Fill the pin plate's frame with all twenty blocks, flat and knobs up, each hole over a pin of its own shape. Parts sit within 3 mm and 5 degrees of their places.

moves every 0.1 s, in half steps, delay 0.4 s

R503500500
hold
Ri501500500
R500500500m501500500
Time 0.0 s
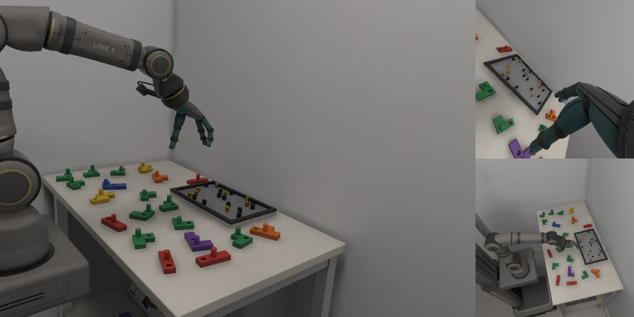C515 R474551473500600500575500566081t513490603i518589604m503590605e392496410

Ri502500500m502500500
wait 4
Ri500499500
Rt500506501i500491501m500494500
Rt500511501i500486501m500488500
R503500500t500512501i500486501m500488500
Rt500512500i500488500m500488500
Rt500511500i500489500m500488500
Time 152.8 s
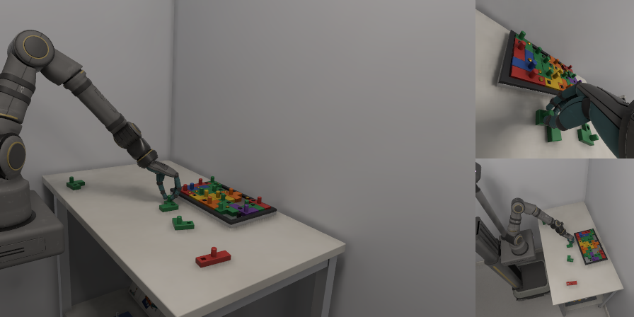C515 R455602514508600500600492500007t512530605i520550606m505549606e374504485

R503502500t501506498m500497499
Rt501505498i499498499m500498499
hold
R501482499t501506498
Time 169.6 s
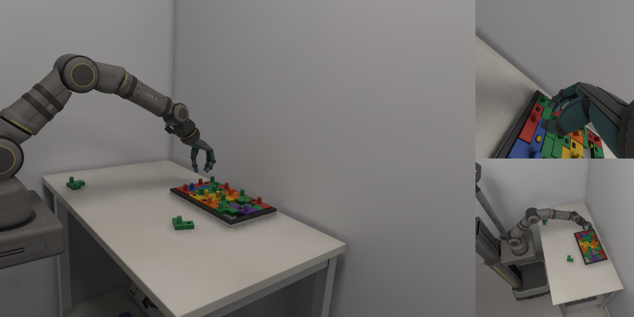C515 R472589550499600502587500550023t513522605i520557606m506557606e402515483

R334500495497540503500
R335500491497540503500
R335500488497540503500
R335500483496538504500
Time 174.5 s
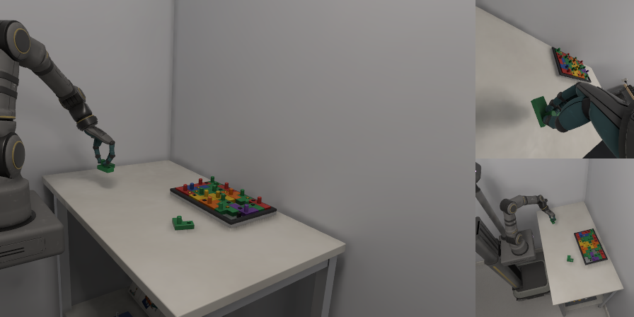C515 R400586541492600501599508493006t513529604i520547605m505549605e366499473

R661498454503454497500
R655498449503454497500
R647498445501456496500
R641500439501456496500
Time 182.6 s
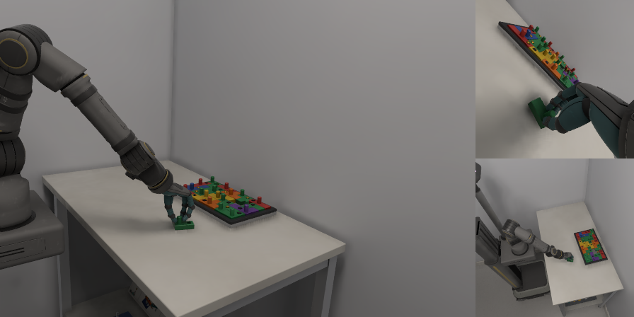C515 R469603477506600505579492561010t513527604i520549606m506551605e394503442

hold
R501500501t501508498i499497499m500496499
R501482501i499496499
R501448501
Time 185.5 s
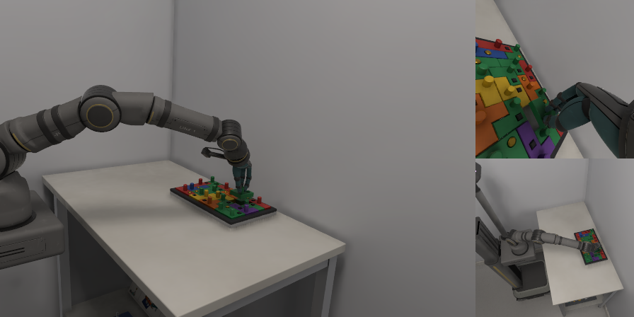C515 R509592512505600507547491588006t513529604i520546606m506549606e425532460

R501516501
R501516501
R500518500i500498499m500497499
R501522501
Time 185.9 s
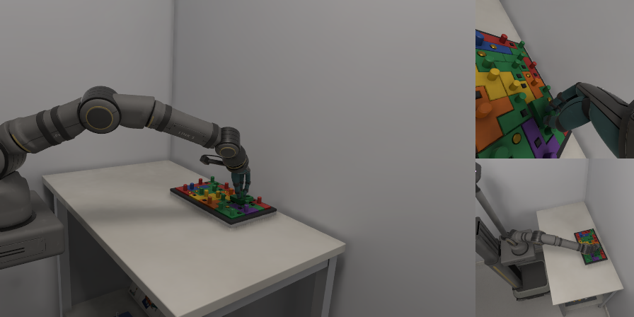C515 R509596512506599508545490589006t513529604i520546605m505548605e425532459

hold
hold
hold
hold
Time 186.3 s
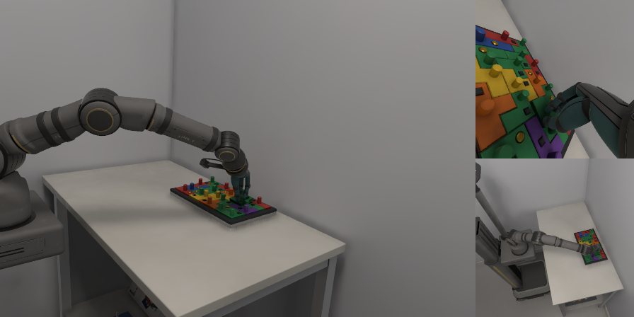C515 R509598511506599508545490589006t513527605i520544605m505546604e426534459

R501494501
R501484501
R501470501
R500462500
R500462503
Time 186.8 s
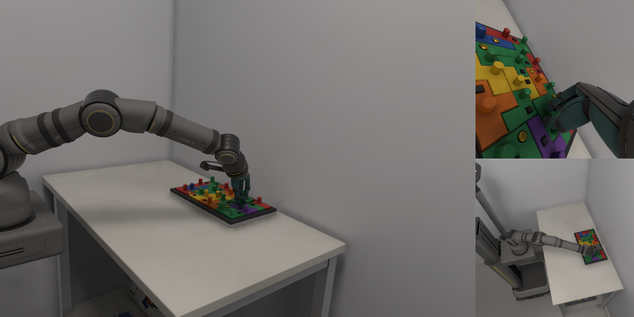C515 R509599512506599508545490589006t513527604i520545605m505547604e426534459

R503468506
R503480506
hold
hold
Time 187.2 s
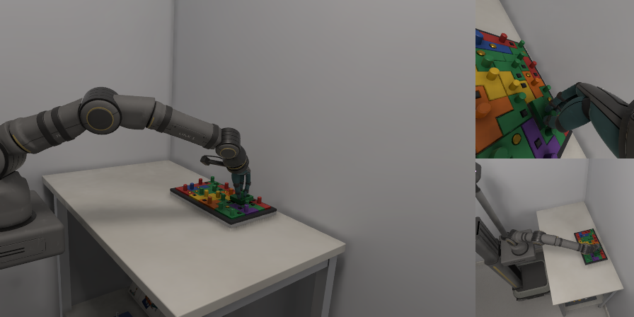C515 R509594512506599508545490589006t513529604i521546605m505548605e425532459

hold
hold
hold
hold
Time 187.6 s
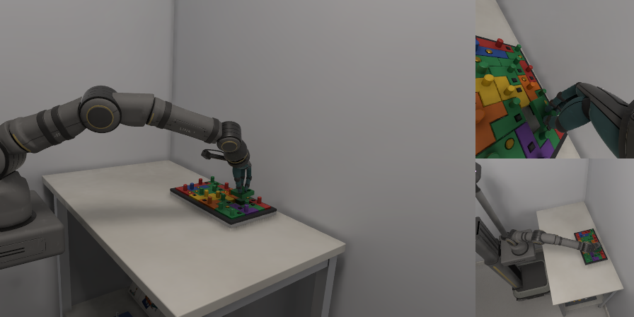C515 R510592513506599508545490589006t513529604i521546605m505548605e425532460

R499498499
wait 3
R499504499496500504500
R499508499493500507500
R500512497491502510500
R501512499491502510500
R501514499492502509500
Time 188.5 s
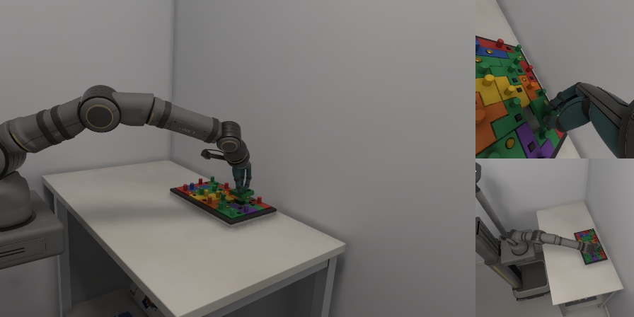C515 R510592512506599508545490589006t513529604i521546605m505548605e425532460

R500518500
R500518500499500501500
R500518500
R500516500
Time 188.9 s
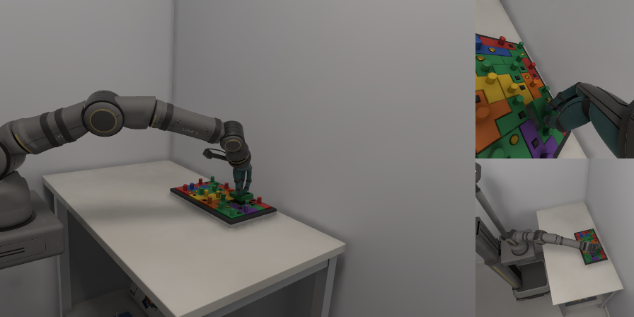C515 R509594512500600503546497589006t513529604i521546605m505548605e426535462

R500516500
R500518500
R500518500
R500514500
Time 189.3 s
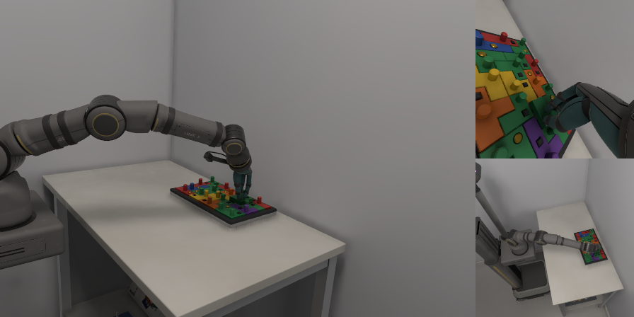C515 R509597512499600502546499589006t513529604i521546605m505548605e427537463

hold
hold
R500498500t500505499i499498500m500497499
Rt500502500i500499500m500499500
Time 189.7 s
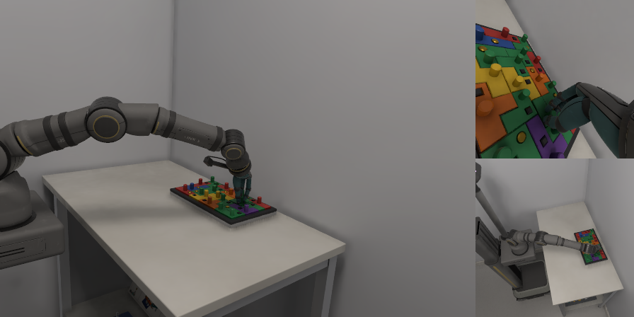C515 R510600512499600502546499589006t513529604i521546605m505548605e427539463

Rt500499500i500501500m500501500
R500498500t500499500m500501500
Rt500498500i500502500m500502500
Rt500497500i500503500m500503500
Rt500496500i500504500m500504500
Rt500498500i500505500
Ri500505500
R500480500t500498500i500506500m500504500
R500448500t500492500i499510500m500510500
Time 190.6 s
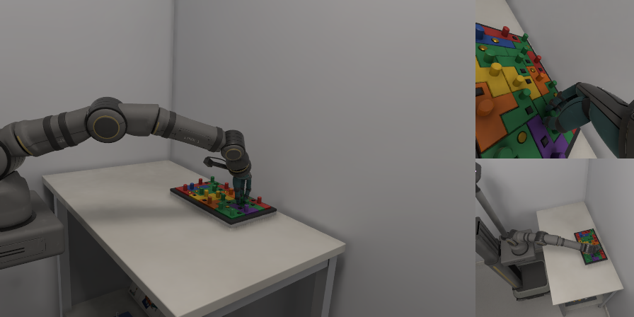C515 R509600512499600502546499589011t513526605i521548605m505550605e427539463

R491424498t500487500i499514500m500514500
R476422494t500484500i500516500m500516500
R450428487t500488500i500512500
R420434481
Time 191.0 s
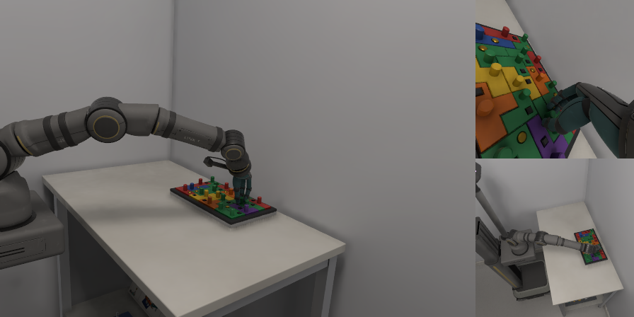C515 R510600512499600502546499589018t513524605i521554605m505554605e427538463

R395438475
R381440473m500501500
R378442471
R378442471
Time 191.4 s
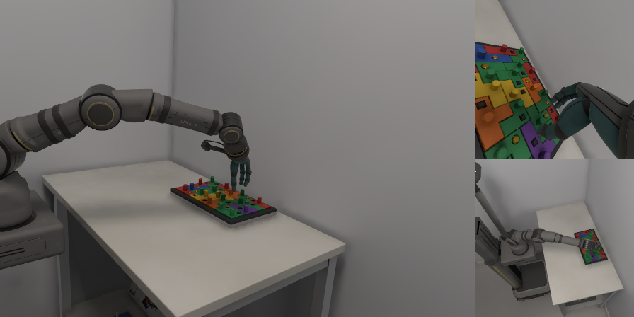C515 R506587511499600502546499589049t513509605i520571606m505571605e423529462

R387448473
R405456476
R433468485
R461480492
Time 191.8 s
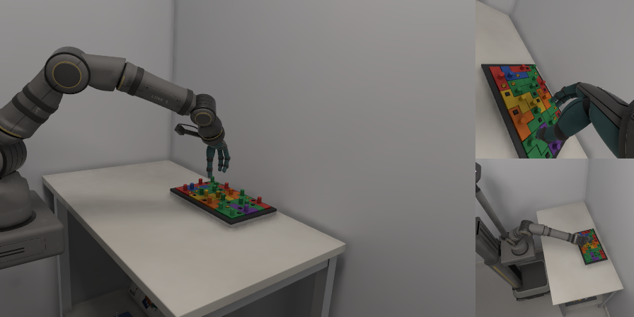C515 R488577507500600502547498589055t513506605i520573605m505573605e407510456

R483490495
hold
hold
hold
